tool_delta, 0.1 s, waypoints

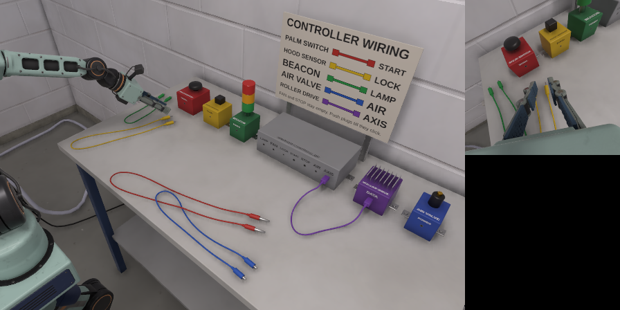R -252 670 1057, 61 70 36, 51 0 -86, 29. Base. Camera 755, 0 65 76, 100 0 0

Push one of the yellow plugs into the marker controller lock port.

R466500530501500499500 B500499499
